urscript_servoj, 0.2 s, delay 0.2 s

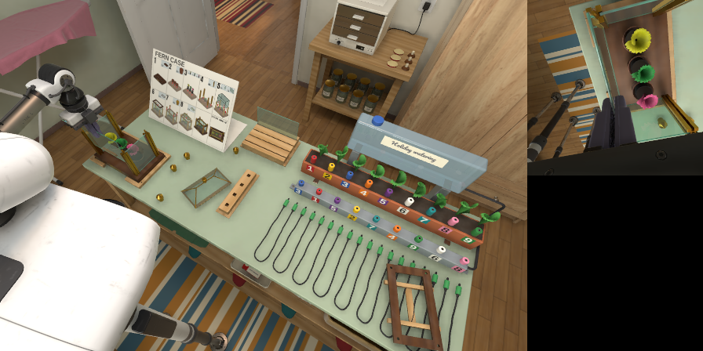R joints -99 103 76 104 -106 -100 95, 574 335 206, 0 0 -100, 97 -22 0, 2. Torso joints 608. Base. Camera 118 -395 916, 54 15 -83, 29 -96 1
servoj([-1.7287, 1.8008, 1.3326, 1.8127, -1.8577, -1.7384, 1.6596])
rq_move(250)
set_torso([0.608])
set_base([0.000, 0.000, 0.0000])

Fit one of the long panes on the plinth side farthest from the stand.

servoj([-1.7417, 1.7378, 1.4105, 1.8671, -1.7814, -1.6705, 1.6456])
rq_move(255)
